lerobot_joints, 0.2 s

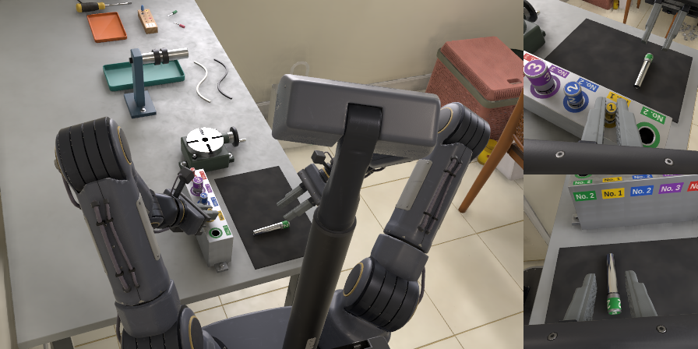R joints 33 40 16 102 24 57 51, 429 -164 69, -7 80 -59, 100 8 0, 32. L joints -14 30 -12 128 97 32 27, 426 29 113, 36 -71 -60, -89 -45 0, 11. Torso joints 483. Camera -427 268 1120, 66 -27 -70, -30 -95 9
{"right_j1.pos": 32.5, "right_j2.pos": 40.3, "right_j3.pos": 16.3, "right_j4.pos": 102.0, "right_j5.pos": 23.6, "right_j6.pos": 56.6, "right_j7.pos": 51.1, "right_grip.pos": 29, "left_j1.pos": -13.9, "left_j2.pos": 29.5, "left_j3.pos": -12.3, "left_j4.pos": 128.3, "left_j5.pos": 96.9, "left_j6.pos": 31.9, "left_j7.pos": 26.9, "left_grip.pos": 10, "t1.pos": 483.4}

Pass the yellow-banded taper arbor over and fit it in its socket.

{"right_j1.pos": 32.6, "right_j2.pos": 40.2, "right_j3.pos": 16.3, "right_j4.pos": 102.2, "right_j5.pos": 23.7, "right_j6.pos": 56.6, "right_j7.pos": 51.1, "right_grip.pos": 29, "left_j1.pos": -14.5, "left_j2.pos": 28.9, "left_j3.pos": -12.2, "left_j4.pos": 128.1, "left_j5.pos": 95.2, "left_j6.pos": 30.6, "left_j7.pos": 29.4, "left_grip.pos": 0, "t1.pos": 483.6}
